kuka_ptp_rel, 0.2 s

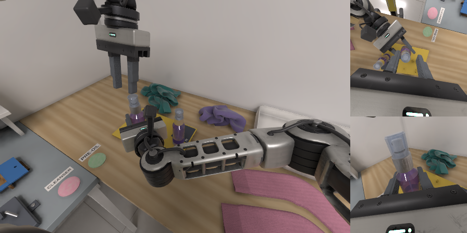R joints 74 -4 -104 105 -12 -71 -85, 402 220 1002, 76 63 -15, 64 -77 0, 43. L joints 128 43 -111 98 -54 105 37, 381 216 1121, -25 7 -97, 26 97 0, 40. Torso joints 410. Base. Head 15 42. Camera 121 21 1290, 72 19 -67, 25 -97 0

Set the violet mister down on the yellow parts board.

R: PTP_REL {A1 -0.03, A2 0.18, A3 -0.06, A4 0.03, A5 -0.09, A6 0.13, A7 0.09}
R: GRIP(32.9)
L: PTP_REL {A1 3.42, A2 4.88, A3 0.90, A4 4.86, A5 1.59, A6 2.91, A7 1.61}
